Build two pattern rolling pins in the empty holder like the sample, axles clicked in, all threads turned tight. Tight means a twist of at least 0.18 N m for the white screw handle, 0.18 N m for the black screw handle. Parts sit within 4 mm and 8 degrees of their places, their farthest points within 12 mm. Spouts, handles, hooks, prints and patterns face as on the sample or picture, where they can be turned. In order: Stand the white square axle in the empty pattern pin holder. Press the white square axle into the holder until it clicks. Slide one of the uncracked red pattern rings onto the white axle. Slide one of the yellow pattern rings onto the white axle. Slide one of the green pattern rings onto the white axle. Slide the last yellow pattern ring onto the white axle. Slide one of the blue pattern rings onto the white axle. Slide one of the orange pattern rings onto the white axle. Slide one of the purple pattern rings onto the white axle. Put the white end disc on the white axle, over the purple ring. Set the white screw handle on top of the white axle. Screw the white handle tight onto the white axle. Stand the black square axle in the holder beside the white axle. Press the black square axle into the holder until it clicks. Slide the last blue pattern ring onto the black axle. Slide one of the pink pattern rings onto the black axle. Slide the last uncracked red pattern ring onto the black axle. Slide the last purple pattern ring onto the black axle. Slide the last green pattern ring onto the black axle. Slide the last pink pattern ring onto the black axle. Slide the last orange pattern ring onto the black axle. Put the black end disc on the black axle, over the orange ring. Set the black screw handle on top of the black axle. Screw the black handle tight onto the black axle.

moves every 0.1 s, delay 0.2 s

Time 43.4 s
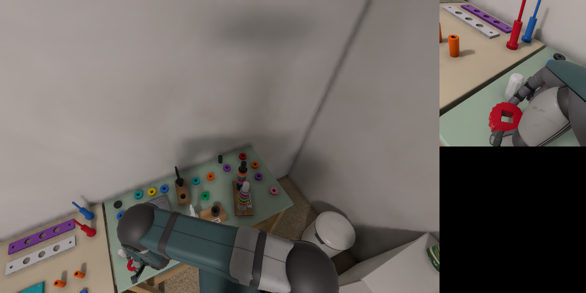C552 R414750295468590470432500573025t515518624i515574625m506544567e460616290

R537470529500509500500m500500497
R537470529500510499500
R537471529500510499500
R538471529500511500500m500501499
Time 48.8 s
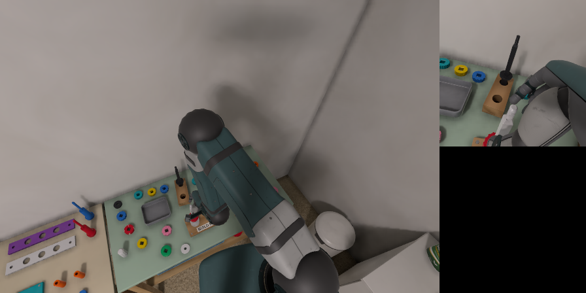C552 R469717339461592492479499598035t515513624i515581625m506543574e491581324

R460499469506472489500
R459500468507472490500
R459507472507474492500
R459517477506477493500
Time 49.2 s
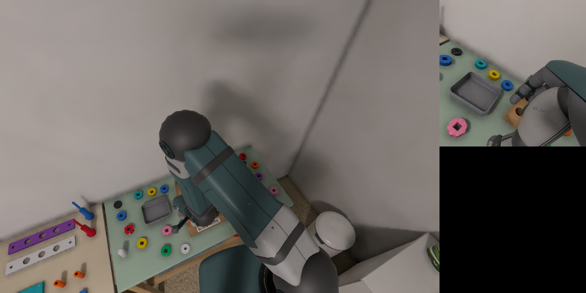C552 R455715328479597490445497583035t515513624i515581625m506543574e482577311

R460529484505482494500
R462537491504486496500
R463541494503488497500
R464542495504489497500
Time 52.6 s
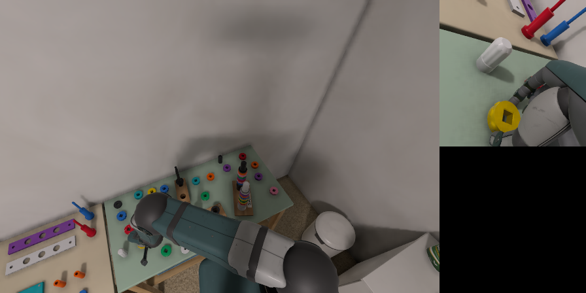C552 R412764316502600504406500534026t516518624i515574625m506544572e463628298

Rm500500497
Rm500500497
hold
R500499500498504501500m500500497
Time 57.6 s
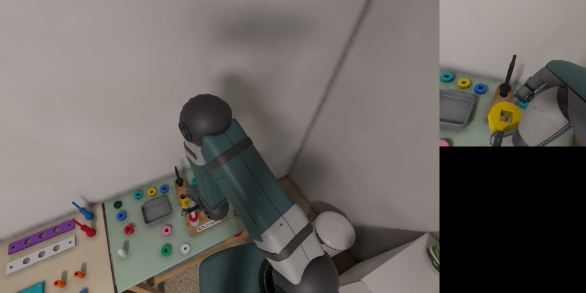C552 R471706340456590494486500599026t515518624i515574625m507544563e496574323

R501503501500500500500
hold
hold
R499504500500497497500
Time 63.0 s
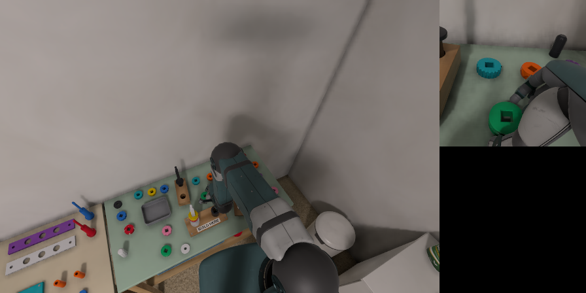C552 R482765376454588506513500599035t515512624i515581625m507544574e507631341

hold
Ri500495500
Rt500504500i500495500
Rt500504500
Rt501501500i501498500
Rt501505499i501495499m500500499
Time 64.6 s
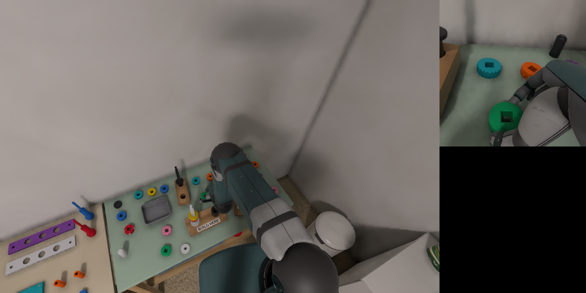C552 R482764376454588506513500599026t515518624i515574625m507544567e507630342

R502457491
R503450484500499500500
R503448477m500501499
R504447474500499500500
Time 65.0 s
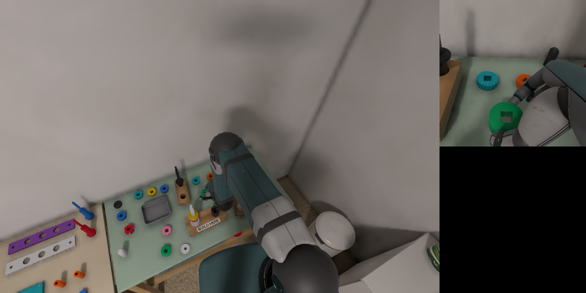C552 R483749373454588506513500599026t515518624i515574625m507544564e506613342

R503447474500498500500
R499448472500497500500
R493451469500495500500
R483457466500492500500
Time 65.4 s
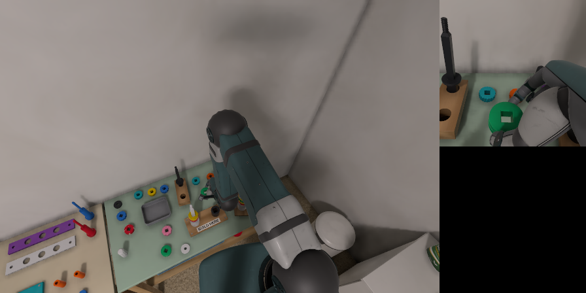C552 R485726362454588505511500599026t515518624i515574625m507545563e506590337

R474463465500490500500
R472474468499490500500
R474485473499491500500
R482500482500493500500
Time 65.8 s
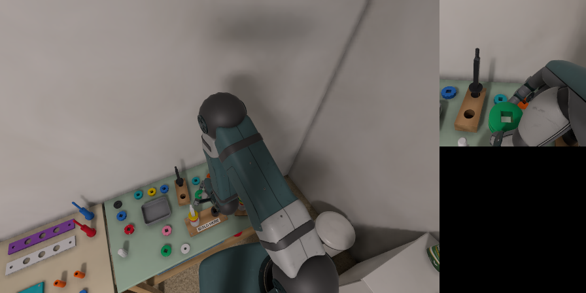C552 R478708348453588500498500600026t515518624i515574625m507545563e500574326

R491512491
R496511497
R498504499500500501500
hold
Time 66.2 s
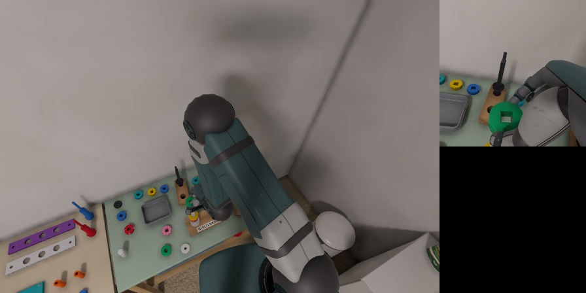C552 R472709341454588495490500600026t515518624i515574625m507545563e496577324

hold
hold
R500503500500503503500
R500507500499506507500
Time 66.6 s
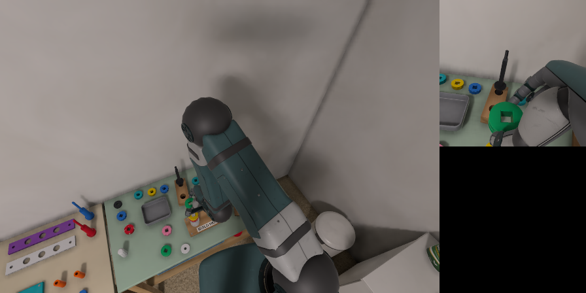C552 R472709341453588496490500600026t515518624i515574625m507545563e495577324

R501515500499505506500t502511498
R501522500500503504500
R500526500
R500528500
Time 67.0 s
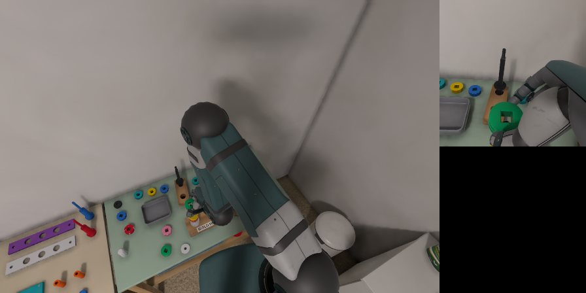C552 R472714341446584498497500600026t515518624i515574625m507545563e493586328

R500532500
R501536500
R501533500
R500526500
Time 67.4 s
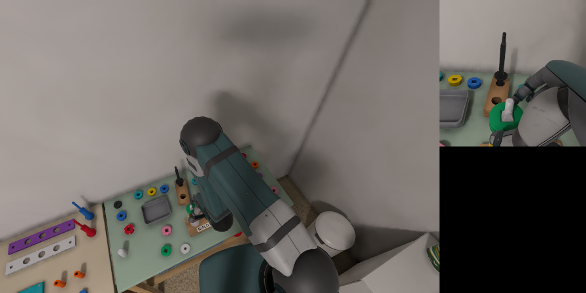C552 R471727341445584498497500600026t515519624i515574625m507545563e490602331

R500515500
R500506501t501507499i501492499
R501502501t500502500i500497500
Rt500499500i500501500
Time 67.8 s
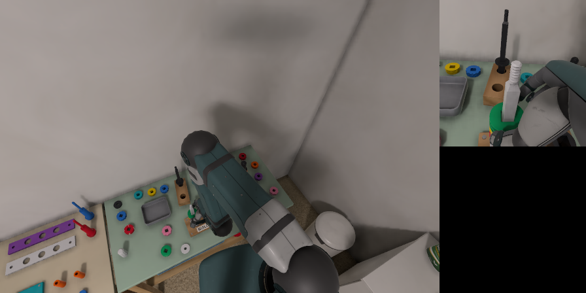C552 R471737341445584498497500600026t515519624i515575625m507545563e489609332

R500500500t500497500i500503500
Rt500495500i500505500
hold
Rm500499504
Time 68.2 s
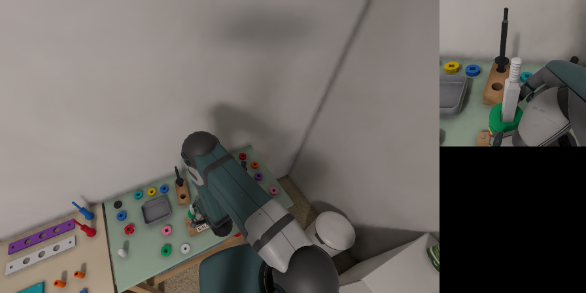C552 R471737341445584498497500600030t515516624i515577625m507545563e490610332

Rm500499507
Ri500501500m500499507
Rm500500506
Rm500500504
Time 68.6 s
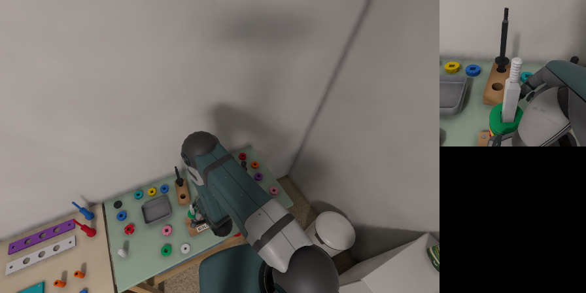C552 R471737341445584498497500600034t515513624i515580625m507543568e490610332

Rm500500503
hold
R500499500
R500493500
R500484500
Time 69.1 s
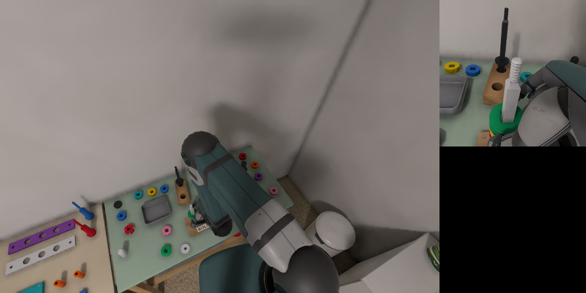C552 R471737341445584498497500600035t515512624i515581625m507543574e490609332

R501472500
R500463500
R500466500
R498474501
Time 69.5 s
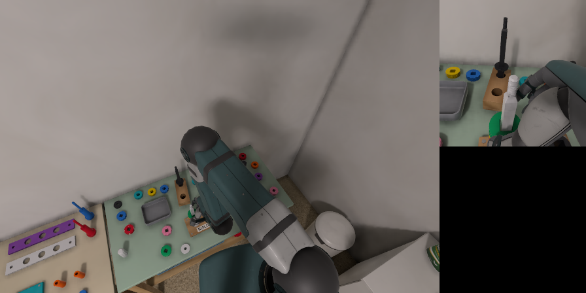C552 R472728341446584498497500600035t515512624i515581625m507543574e491598331

R490478506500499500500
R481480511500498500500
R468489519500496500500
R457500527500495499500
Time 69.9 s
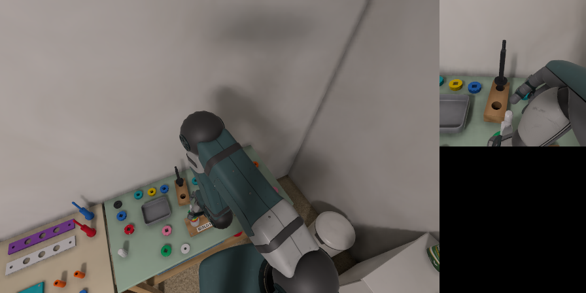C552 R469716343446584498496500600035t515512624i515581625m507543574e492586327

R454512531500496499500
R457522531500497500500
R462531529500498500500
R466537528500498500500
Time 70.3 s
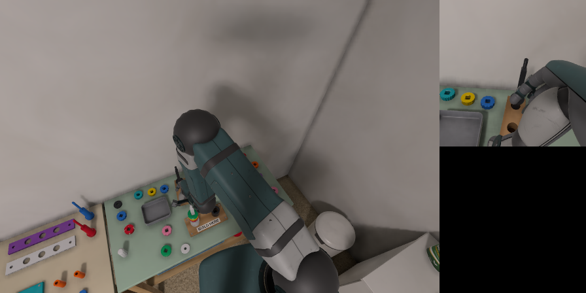C552 R451718354447584494490500600035t515512624i515581625m507543574e488589325

R468540528
R469541527501499500500
R471539526501499500500
R475534523
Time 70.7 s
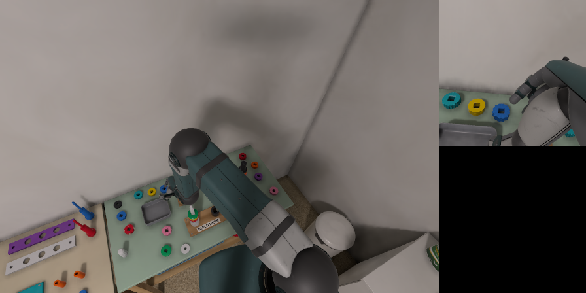C552 R435734366447584493487501599035t515512624i515581625m507543574e483609327

R483525517500500500500
R490516511
R497508505
R500502502
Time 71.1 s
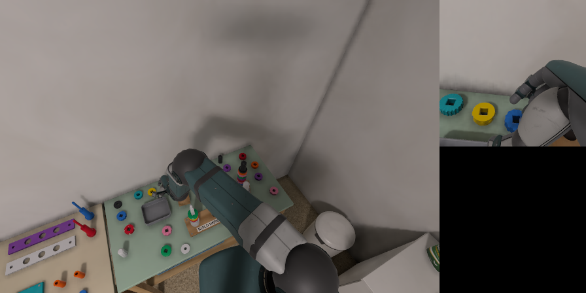C552 R424748375447585492486501599035t515512624i515581625m507543574e483624326

R501500501501500500500
hold
R501501500
R501505500e500505500
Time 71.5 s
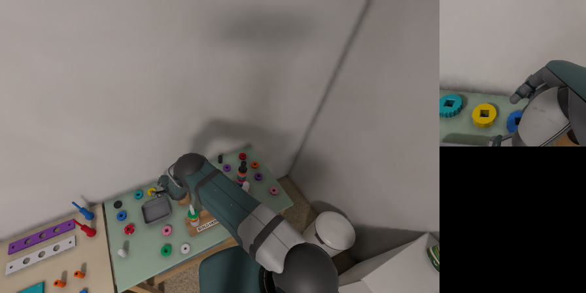C552 R424748376447585492486500599035t515512624i515581625m507543574e483625326

R500510500e500510500
R500512500e500512500
R500508500
hold
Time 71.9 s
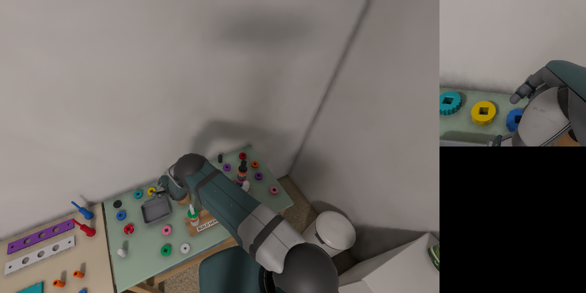C552 R424748376447585492486500599035t515512624i515581625m507543574e483626326

hold
hold
R493500503
R485501506500499500500
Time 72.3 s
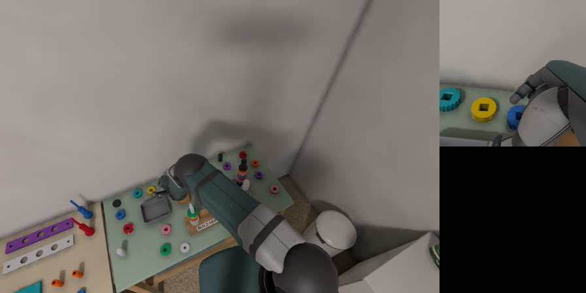C552 R424749376447585492486500599035t515512624i515581625m507543574e483626326

R476506510500498500500
R470511514500497499500
R476513511
R487513506
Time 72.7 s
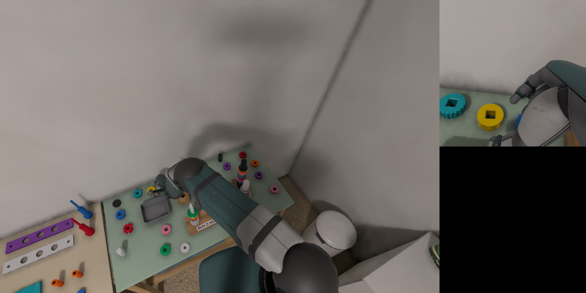C552 R416751379447585491484500599035t515512624i515581625m507543574e482634324

R495508503
hold
hold
hold
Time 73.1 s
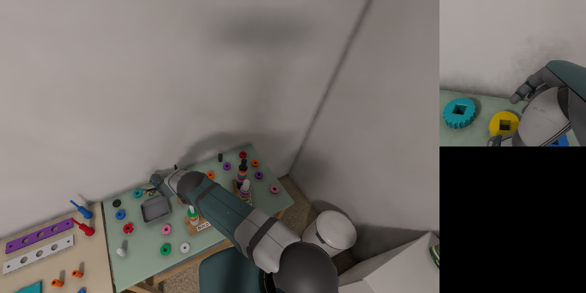C552 R410755381448585490482501598035t515512624i515581625m507543574e483642322

R500504500501497497500
R500508500502495494500
R500512500501496495500
R501513500
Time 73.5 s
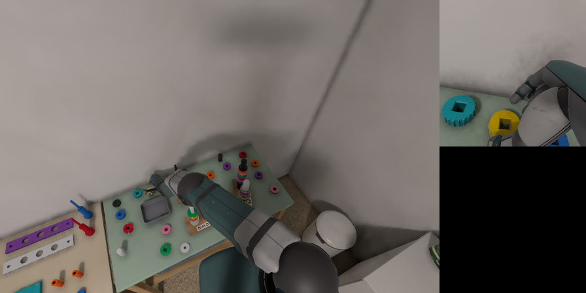C552 R410757381452587489478500598035t515512624i515581625m507543574e484644321

R500508500
R500503500
hold
Rt500505500i500495500
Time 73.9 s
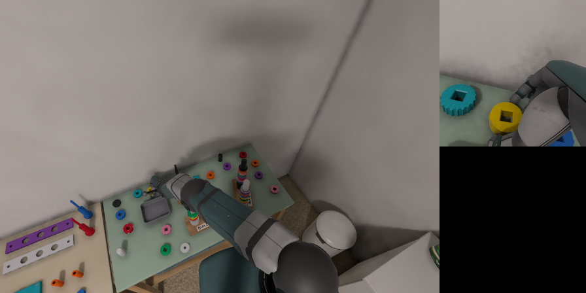C552 R410761381454588489477500597035t515512624i515581625m507543574e485649320

hold
Rt500505500i500495500
Rt500504500i500496500
Rt500504500i500496500
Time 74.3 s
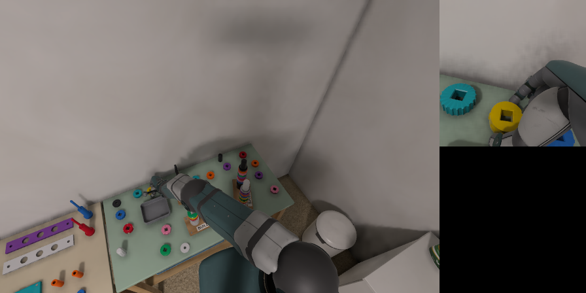C552 R410761381454588489477500597028t515517624i515576625m507543574e485649320

Rt500501500i500498500
Rt500505499i500494499m500500498
Rt500510498i501491498m500500497
Ri501491499m500500497
Rt501511499i502490499m500500497
Ri501490499m500500497
Ri501489498m500500497
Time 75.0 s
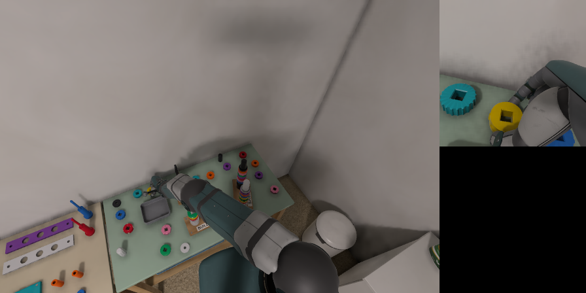C552 R410761381454588489477500597025t515519624i515574625m507543570e485649320

Rm500500497
R500498500
R500492500m500500497
R502484499
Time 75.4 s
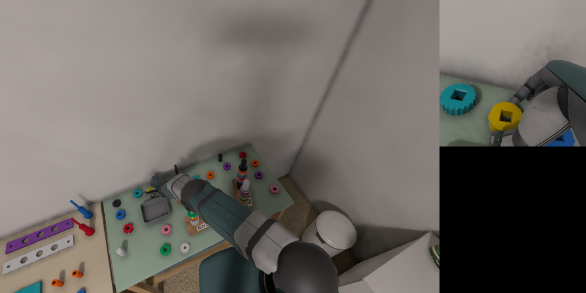C552 R410761381454588489477500597025t515518625i515574625m507543567e485648320

R507472496
R514461491m500501498
R524458483
R532459477500501499500
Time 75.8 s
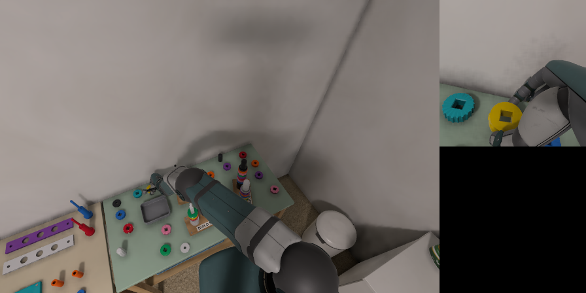C552 R414749379454588489478500597026t515518625i515574625m507544564e482631324

R535461475
R536461474499502500500
R537462474499502500500
R538464473500502499500
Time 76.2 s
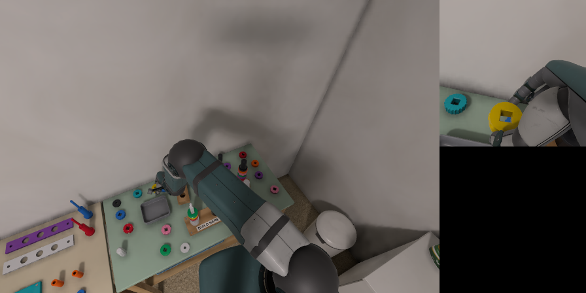C552 R429731370454588491480500598026t515518625i515574625m507544563e483604325

R538466472500502500500
R539468472499502500500
R540469472499503499500
R541471471499503499500
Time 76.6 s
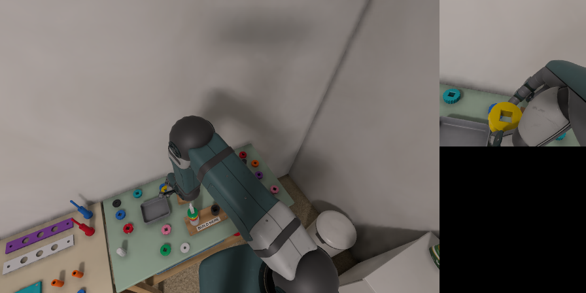C552 R446716358453588492483500599026t515518625i515574625m507544563e489585324

R542473471500503500500
R541475472500503500500
R534483476500503500500
R525494482499502500500
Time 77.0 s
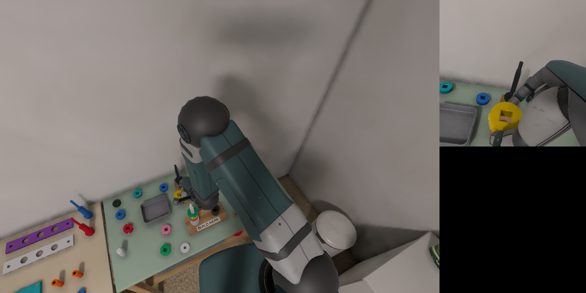C552 R464704346453588495488500599026t515518625i515574625m507544563e496571321

R514505490
R506512496500501500500
R502509499500500500500
hold
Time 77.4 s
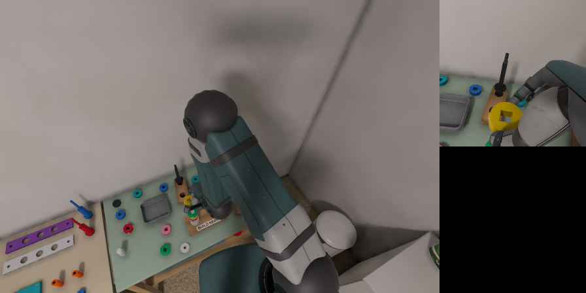C552 R472705341453588496490500600026t515518625i515574625m507544563e497572322

hold
R500500500
R499501501
R499503501500497497500
